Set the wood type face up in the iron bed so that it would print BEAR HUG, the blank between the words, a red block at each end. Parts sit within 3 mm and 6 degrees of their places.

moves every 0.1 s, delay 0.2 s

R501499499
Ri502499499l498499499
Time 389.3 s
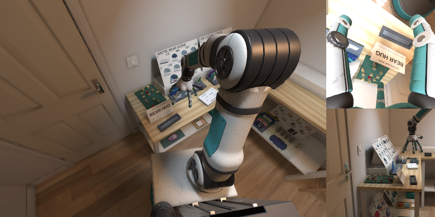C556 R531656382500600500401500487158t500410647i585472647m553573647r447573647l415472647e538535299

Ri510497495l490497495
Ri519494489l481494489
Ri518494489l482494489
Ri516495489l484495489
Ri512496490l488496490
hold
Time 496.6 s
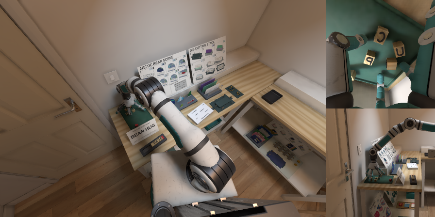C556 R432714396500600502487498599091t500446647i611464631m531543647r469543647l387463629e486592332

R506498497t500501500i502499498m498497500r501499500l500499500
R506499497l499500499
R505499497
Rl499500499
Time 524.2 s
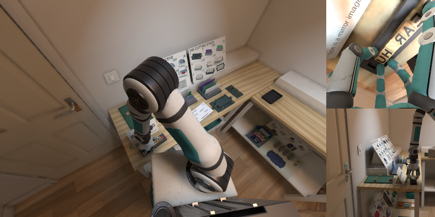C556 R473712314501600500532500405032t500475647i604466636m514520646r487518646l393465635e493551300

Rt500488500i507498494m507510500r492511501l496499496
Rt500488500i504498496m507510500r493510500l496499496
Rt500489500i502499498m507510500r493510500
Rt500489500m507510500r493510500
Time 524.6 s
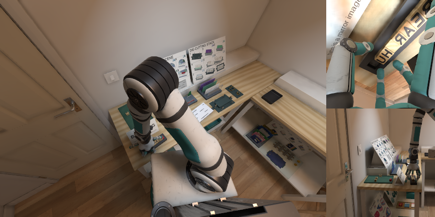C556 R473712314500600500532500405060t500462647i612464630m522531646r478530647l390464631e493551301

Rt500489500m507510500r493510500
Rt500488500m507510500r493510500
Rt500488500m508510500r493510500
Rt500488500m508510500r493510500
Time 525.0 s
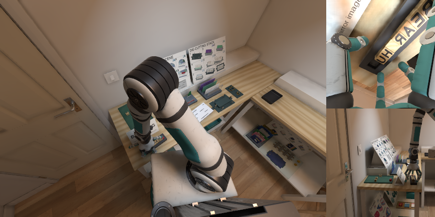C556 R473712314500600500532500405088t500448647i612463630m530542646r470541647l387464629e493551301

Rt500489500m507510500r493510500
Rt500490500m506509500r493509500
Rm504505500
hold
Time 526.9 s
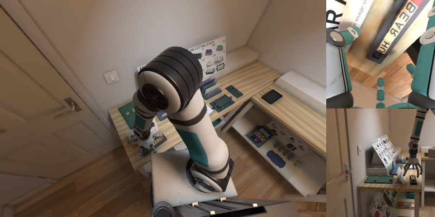C556 R473698316499600500518500402126t500429647i613463629m542557647r458557647l387464629e503542295

R493465524500541500500
R492471529499545500500
R490477533500547501500
R488484535500548501500
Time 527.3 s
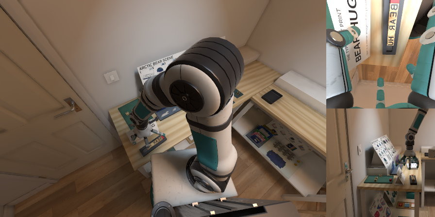C556 R470682325498600501464500407126t500429647i613463629m542557647r458557647l387464629e515535289

R487490536500549500500
R487495537500550500500
R487500537501550500500
R487505537501549500500
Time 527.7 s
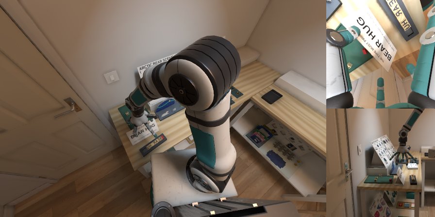C556 R464676340498600502411499455126t500429647i613463629m542557647r458557647l387464629e515536292

R488509536501549501500
R487513535501550501500
R488516535501550501500
R488520534501550500500
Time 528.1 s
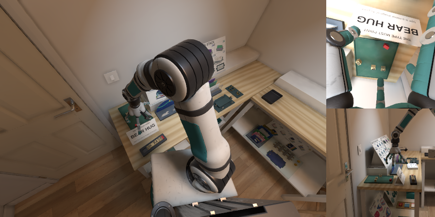C556 R459679356500600503404499526126t500429647i613463629m542557647r458557647l387464629e509542301

R489523533501549500500
R489526531501548500500
R490527530502548501500
R490528528502546501500
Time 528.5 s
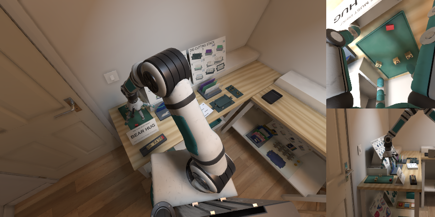C556 R453688371503600503446499584126t500429647i613463629m542557647r458557647l387464629e501553313

R491528526501543500500
R492527524501538500500
R493525521501533501500
R495521516501527501500
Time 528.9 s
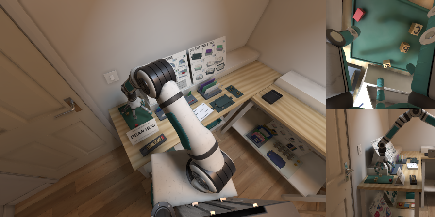C556 R449701383505600501510498599126t500429647i613463629m542557647r458557647l387464629e495567323

R496516512501520500500
R498508507501511500500
hold
hold
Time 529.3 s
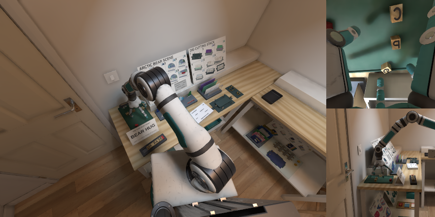C556 R446710390505600500545498589126t500429647i613463629m542557647r458557647l387464629e492579329

hold
R501502499
R501505499
R501508499
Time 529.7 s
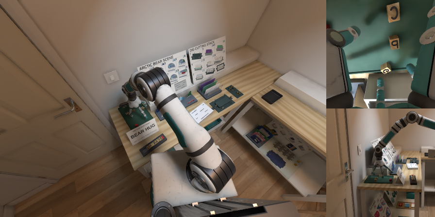C556 R446710390505600500546497589126t500429647i613463629m542557647r458557647l387464629e491579330

R501509499
R501508499
R501505500
R501502499
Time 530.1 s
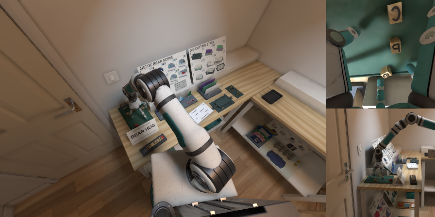C556 R446714390505600500546497589126t500429647i613463629m542557647r458557647l387464629e491582331

hold
hold
hold
R500499501
R499499503
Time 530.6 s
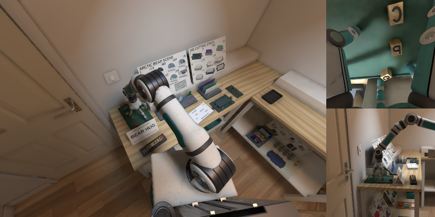C556 R446715390505600501546497589126t500429647i613463629m542557647r458557647l387464629e490583331

R497499504
R495499504
R494499504
R493499505
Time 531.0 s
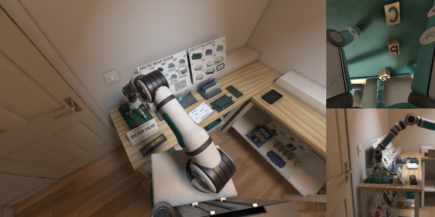C556 R445715391505600500546497589126t500429647i613463629m542557647r458557647l387464629e490584331

R494499504
R494499503
R495499502
R496499501
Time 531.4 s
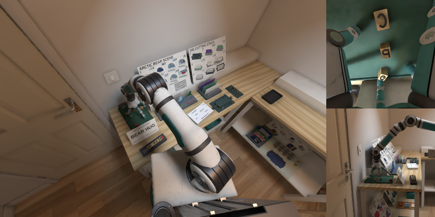C556 R442715394505600500546497589126t500429647i613463629m542557647r458557647l387464629e489587332

hold
hold
hold
R499499498
